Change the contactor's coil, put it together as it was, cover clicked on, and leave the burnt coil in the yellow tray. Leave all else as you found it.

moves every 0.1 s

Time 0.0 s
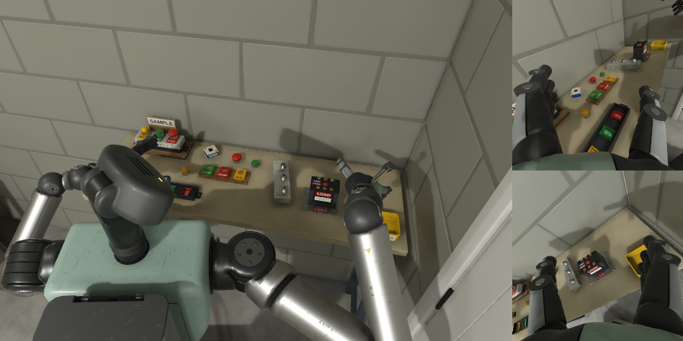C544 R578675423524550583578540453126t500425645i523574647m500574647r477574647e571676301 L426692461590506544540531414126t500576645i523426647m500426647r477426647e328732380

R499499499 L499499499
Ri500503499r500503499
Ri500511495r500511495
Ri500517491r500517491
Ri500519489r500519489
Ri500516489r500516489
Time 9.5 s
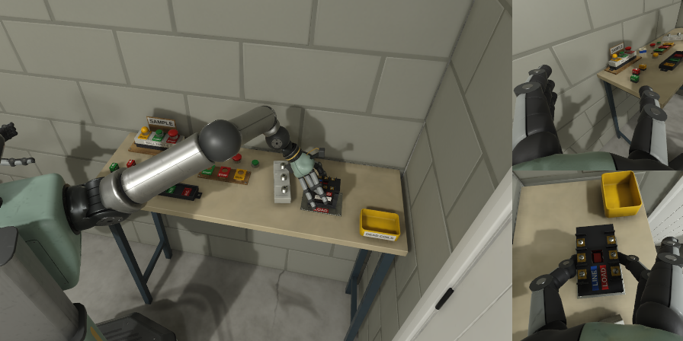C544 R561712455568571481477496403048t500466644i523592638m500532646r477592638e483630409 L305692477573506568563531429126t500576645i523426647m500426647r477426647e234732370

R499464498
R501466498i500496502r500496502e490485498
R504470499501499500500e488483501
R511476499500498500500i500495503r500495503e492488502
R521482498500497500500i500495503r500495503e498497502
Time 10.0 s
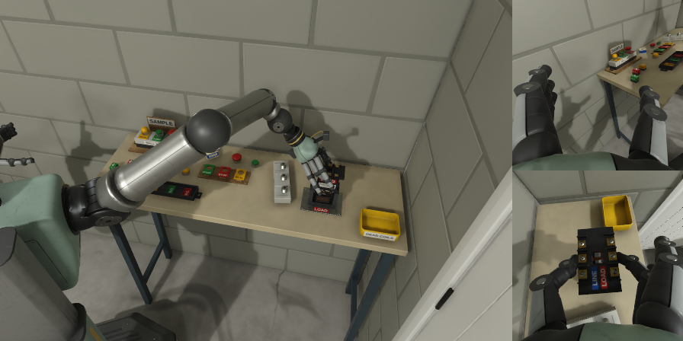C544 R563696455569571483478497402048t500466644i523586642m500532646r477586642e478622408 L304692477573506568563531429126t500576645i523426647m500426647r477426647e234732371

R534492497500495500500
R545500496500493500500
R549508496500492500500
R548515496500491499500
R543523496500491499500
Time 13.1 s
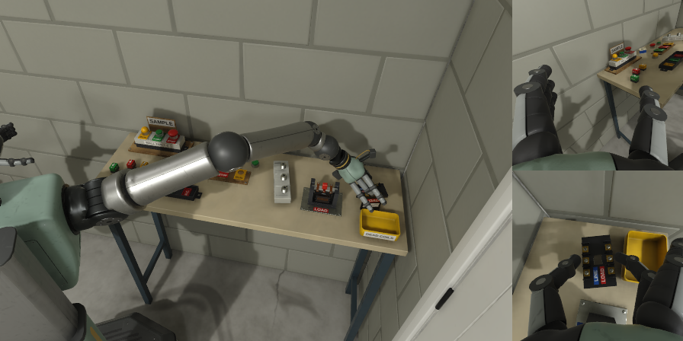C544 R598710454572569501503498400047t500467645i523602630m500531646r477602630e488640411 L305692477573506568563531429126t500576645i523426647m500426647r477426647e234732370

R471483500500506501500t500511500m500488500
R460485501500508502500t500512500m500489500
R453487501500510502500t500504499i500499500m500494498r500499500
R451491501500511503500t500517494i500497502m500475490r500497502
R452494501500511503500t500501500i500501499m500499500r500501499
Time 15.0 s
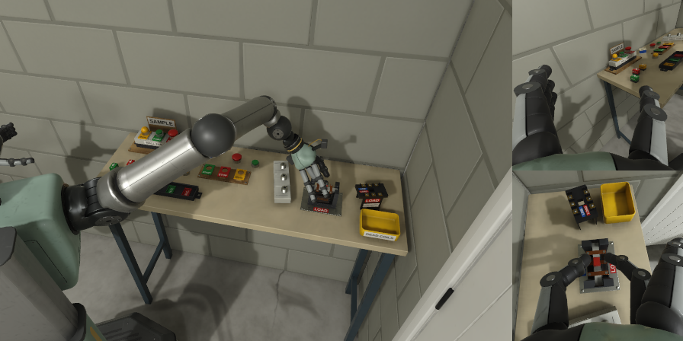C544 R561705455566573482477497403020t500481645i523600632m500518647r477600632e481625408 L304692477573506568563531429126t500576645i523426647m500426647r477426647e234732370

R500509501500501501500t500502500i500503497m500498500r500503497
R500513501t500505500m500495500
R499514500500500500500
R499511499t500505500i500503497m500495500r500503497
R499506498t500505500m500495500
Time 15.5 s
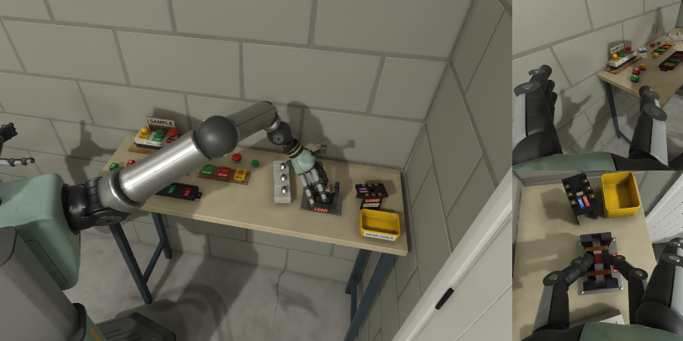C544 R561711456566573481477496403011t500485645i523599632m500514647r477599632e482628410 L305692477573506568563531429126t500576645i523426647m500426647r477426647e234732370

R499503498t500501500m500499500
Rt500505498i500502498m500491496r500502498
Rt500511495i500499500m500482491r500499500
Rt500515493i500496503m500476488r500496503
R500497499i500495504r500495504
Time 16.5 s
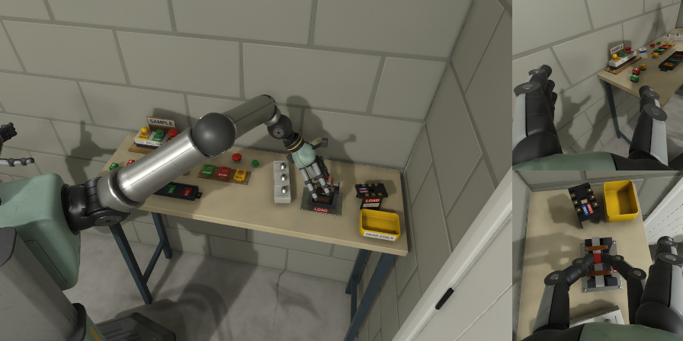C544 R561704457566573483479496402007t500487644i523589640m500511646r477589640e481626410 L304692477573506568563531429126t500576645i523426647m500426647r477426647e234732370

R507497536500489499500i500496502r500496502
R509506543500485499500i500495503r500495503
R510510545500482499500
R509515545500480499500i500495502r500495502
R508520541500481500500
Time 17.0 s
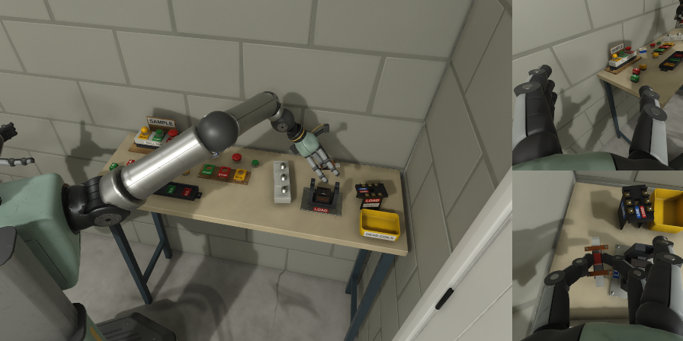C544 R566708481569572502507495400007t500487644i523583643m500511646r477583643e482631419 L305692477573506568563531429126t500576645i523426647m500426647r477426647e234732370

R507525535501483500500
R506527527501486500500i500496502r500496502
R503523516501491500500
R501516506501495500500
R499507500500497500500
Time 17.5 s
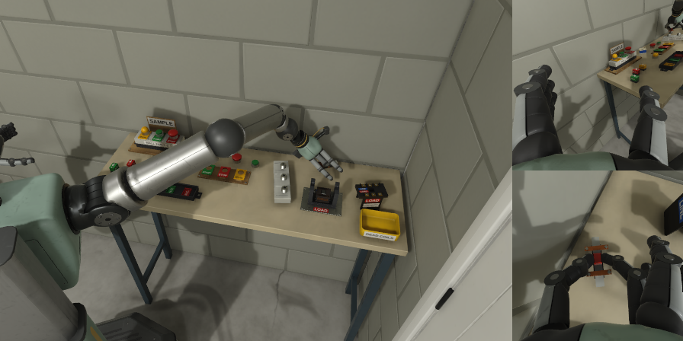C544 R569721494567573516528496404007t500487644i523578645m500511646r477578645e485640423 L305692477573506568563531429126t500576645i523426647m500426647r477426647e234732370

R499501499
hold
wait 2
R499498498
hold
hold
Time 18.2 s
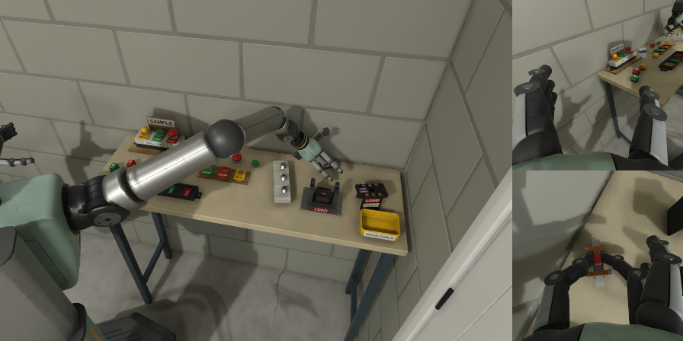C544 R568722494566573517529496404007t500487644i523578645m500511646r477578645e485640423 L305692477573506568563531429126t500576645i523426647m500426647r477426647e234732370

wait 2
R499503499
R499507498501501500500t500511495m500483492
R499508498t500504499m500494498
R499506499t500499500m500501500
hold
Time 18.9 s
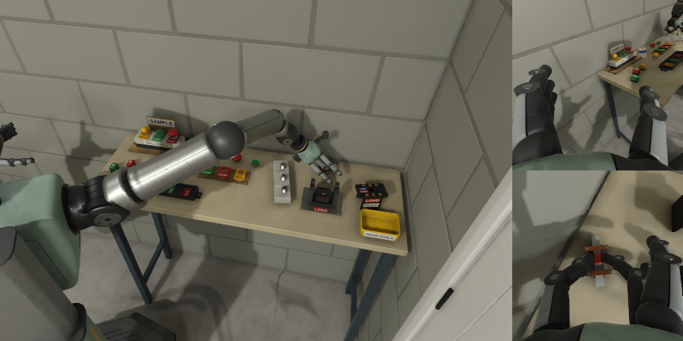C544 R568725494566573517528497404009t500486645i523577645m500513647r477578645e486641423 L305692477573506568563531429126t500576645i523426647m500426647r477426647e234732370

Rt500499500
Rt500499500m500500499
Rt500497500m500502500
R500497499t500496499m500503499
R500489498t500497500m500503500e500499497
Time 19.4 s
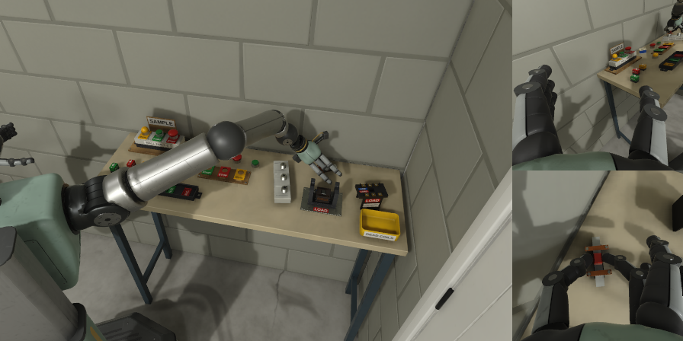C544 R568725494566573517528497404015t500483645i523577645m500515646r477578645e486642423 L305692477573506568563531429126t500576645i523426647m500426647r477426647e234732370

R499480497500501499500t500499500i500511494m500501500r500511494
R497473493501504498500t500496500i500516491m500504500r500516491
R496470486501507497500t500493500i500516490m500507500r500519488
R494472475501511497500t500490500i500514490m500510500r500514490
R492477465501514498500t500488500i500510492m500512500r500510493
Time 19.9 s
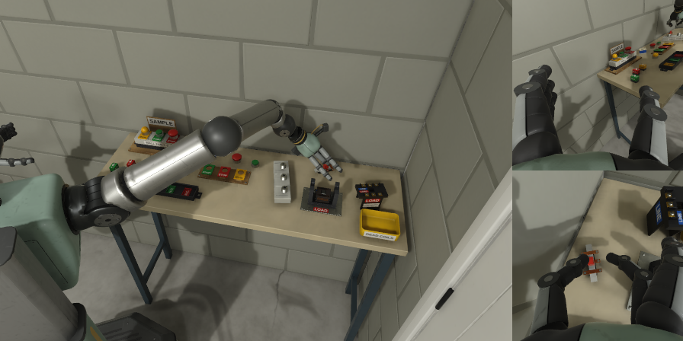C544 R567713488571570511518497402029t500476645i523595635m500522646r477596634e484634419 L304692477573506568563531429126t500576645i523426647m500426647r477426647e234732371

R491485458500516502500t500488500i500507494m500512500r500506495
R491492455500517505500t500490500i500504497m500510500
R491499456500516508500
R492503458500515511500i500501499r500501499
R493508462500513511500
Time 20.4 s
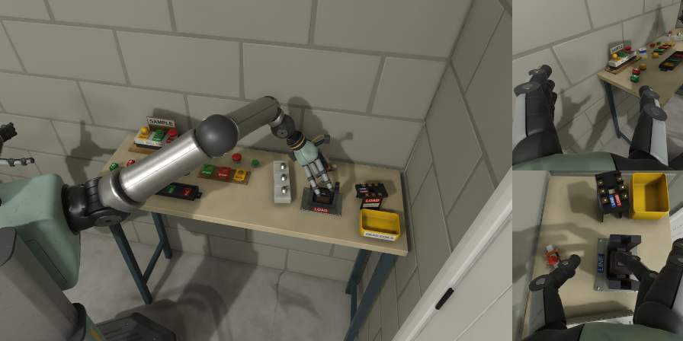C544 R563710465563577491489497401054t500464645i523602629m500535646r477602629e482629412 L304692477573506568563531429126t500576645i523426647m500426647r477426647e234732371

R494511469500510510500
R496512479501507508500
R498511489501504506500
hold
R499501498
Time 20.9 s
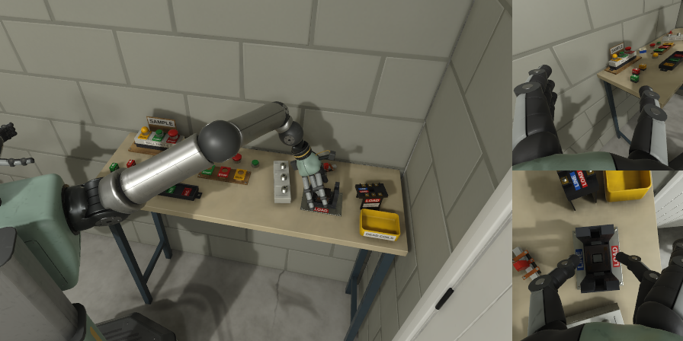C544 R561716455551585485478496402055t500463645i523602629m500536646r477602629e484631409 L305692477573506568563531429126t500576645i523426647m500426647r477426647e234732371

hold
hold
hold
hold
R500504500500501500500
R500509499t500502500m500499500
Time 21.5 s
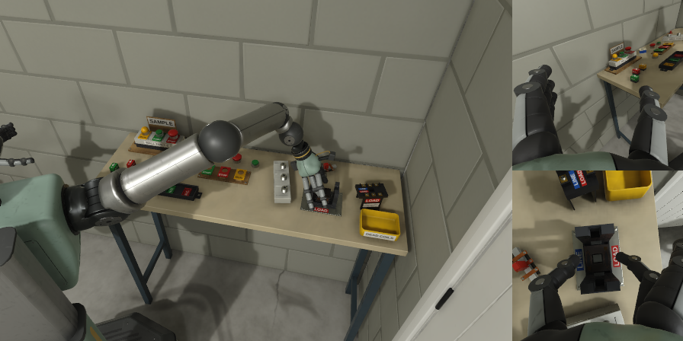C544 R561717455551585485478496403055t500463645i523602629m500536646r477602629e484631410 L304692477573506568563531429126t500576645i523426647m500426647r477426647e234732371

R500512499t500505500m500495500
R500513499e505509502
R499510498499500500500t500505500e504508501
R499506498t500505500m500496500
R499502499t500505500m500496500
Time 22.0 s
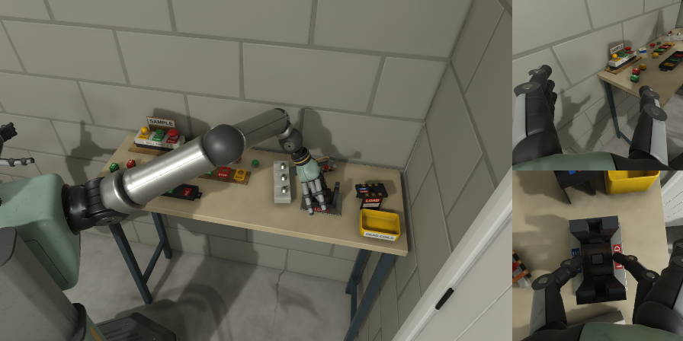C544 R561723455551585484478495403043t500469645i523602629m500530646r477602629e486635411 L305692477573506568563531429126t500576645i523426647m500426647r477426647e234732370

Rt500505500m500496500
Rt500502500m500496500
Rt500505499i500499501m500492499r500499501
Rt500511497i500497503m500483495r500495504
Rt500516495i500494505m500476492r500494505
R499497499i500494505r500494505
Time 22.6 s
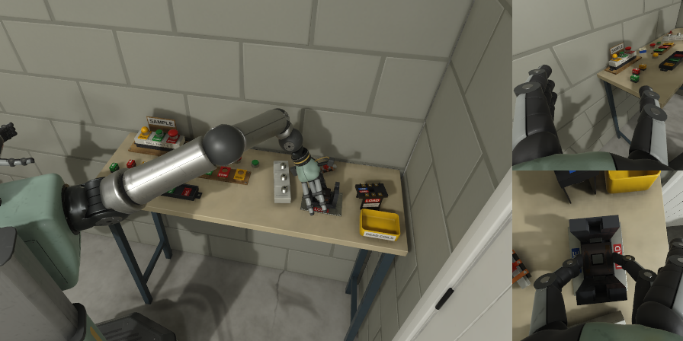C544 R561723455551585484478495403037t500472645i523598632m500526646r477598633e486635411 L305692477573506568563531429126t500576645i523426647m500426647r477426647e234732370

R499489499t500517495i500494505m500477492r500494505
R500479498500500499500i500494505r500493505
R500468498500500497500i500493505r500493505
R501461497499499494500i500493504m500476492r500493504
R506460493498497492500i500493504r500493504
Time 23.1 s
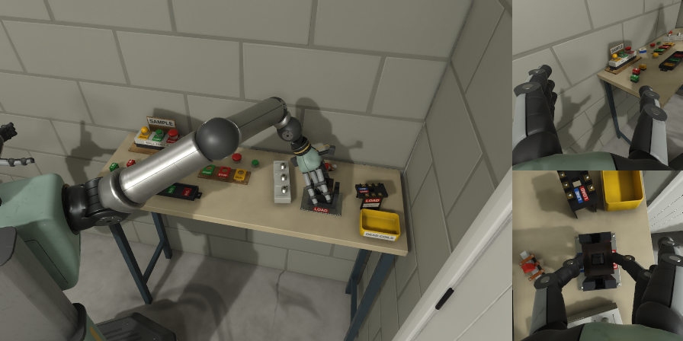C544 R562709455556581484479495402036t500473644i523588640m500526646r477588640e483629409 L304692477573506568563531429126t500576645i523426647m500426647r477426647e234732370

R513464490497496491500i500493504r500493504
R521472484498494492500i500493504r500493504
R528481480498492493500i500493504r500493503
R533492476499488494500
R536500474499484496500
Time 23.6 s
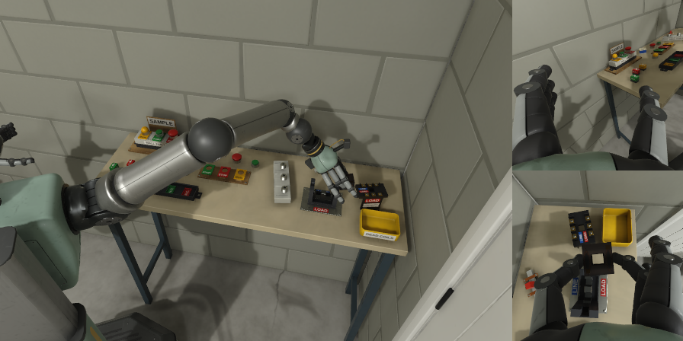C544 R577699446568573492494494400036t500473644i523580645m500526646r477578645e480623401 L305692477573506568563531429126t500576645i523426647m500426647r477426647e234732371

R533505474500482499500e505508468
R530508477500482501500
R526510480500482502500
R524512482500482503500
R522512483500482504500
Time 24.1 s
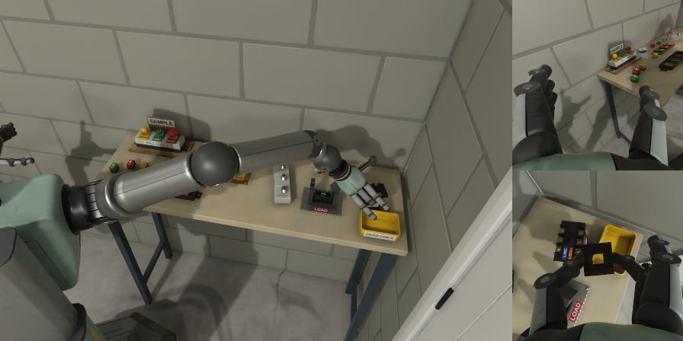C544 R592705436565575514528494404036t500473644i523579645m500526646r477578645e483629388 L304692477573506568563531429126t500576645i523426647m500426647r477426647e234732371

R521513484499483505500
R521514485498483506500
R519516487497483507500
R516516488497486506500
R513515490497488505500
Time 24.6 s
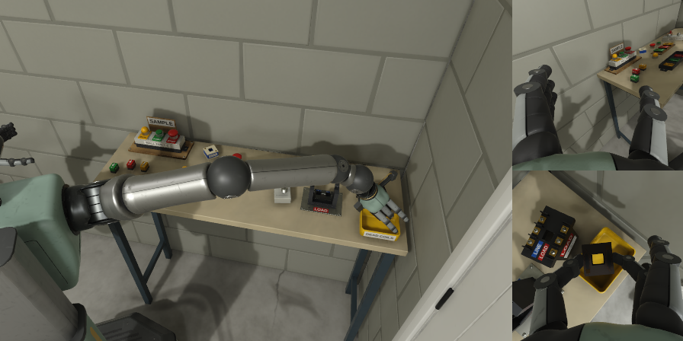C544 R603714429549583528556495417036t500473644i523579645m500526646r477578645e490642391 L305692477573506568563531429126t500576645i523426647m500426647r477426647e234732371

R508511493498491503500
R504507496499495502500
R501502498499498501500
R499499499
hold
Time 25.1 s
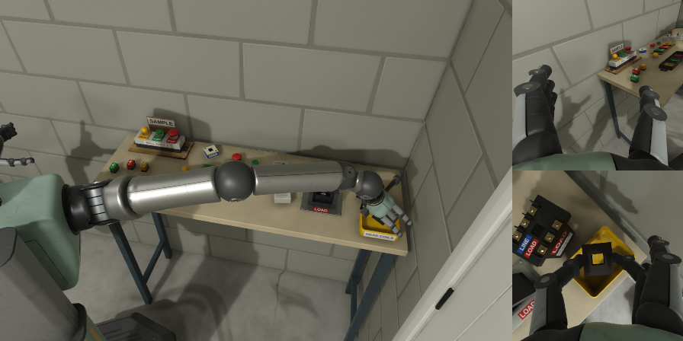C544 R604717428544585529562495421036t500473644i523579645m500526646r477578645e492650396 L304692477573506568563531429126t500576645i523426647m500426647r477426647e234732370

hold
hold
R498506498
R497514497501501500500
R497519497
R498520498t500512497m500482495
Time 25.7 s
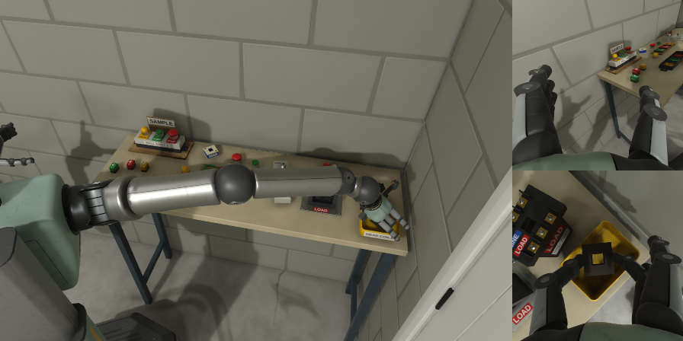C544 R604723427544585530561496421036t500473644i523579645m500526646r477578645e493651394 L305692477573506568563531429126t500576645i523426647m500426647r477426647e234732371

R499516499t500504499m500494499
R499511499t500499500m500501500
R499504499
Rt500499500
Rt500499500m500500499
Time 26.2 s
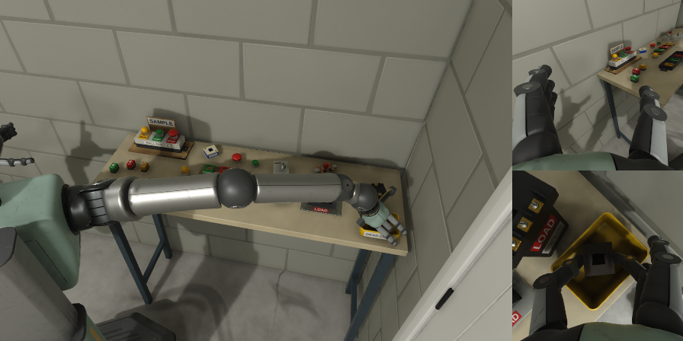C544 R604728427544585530561496421040t500471645i523579645m500529646r477578645e493654394 L304692477573506568563531429126t500576645i523426647m500426647r477426647e234732371

Rt500496500i500502499m500502500r500502499
R499497499t500494500m500504500
R499489499t500495500
R499480499t500497500i500510494m500502500r500510495
R496471499i500514492r500516491
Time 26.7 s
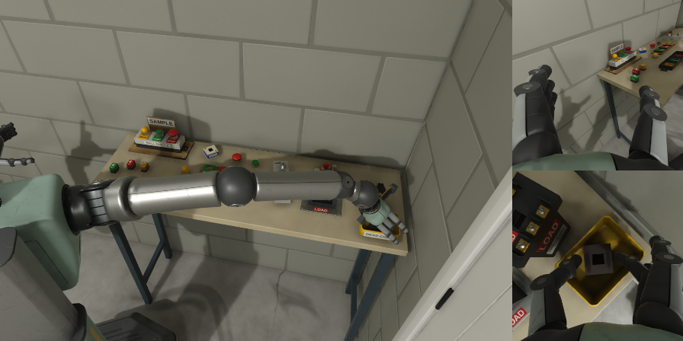C544 R604724428544585530561496421049t500466645i523582643m500532646r477582643e493652394 L305692477573506568563531429126t500576645i523426647m500426647r477426647e234732371

R492467502500501499500t500498500i500513492m500502500
R484468507499501499500t500497500i500512491m500503500r500511492
R475471514499502499500i500505496r500509493e486465490
R465475520499502499500i500505496e484464488
R458481524498502499500r500505496
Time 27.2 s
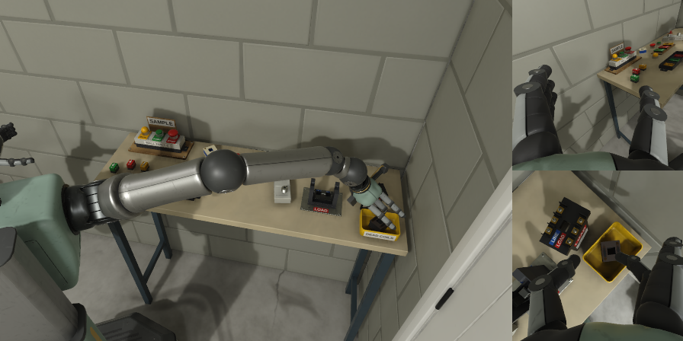C544 R593709434547584527558493419053t500464645i523597634m500535646r477600631e486634389 L305692477573506568563531429126t500576645i523426647m500426647r477426647e234732371

R455486526498502499500i500504497
R454490527499502500500i500504496
R454494527499502500500
R453496528498502499500i500504496
R453497527498502499500i500504496
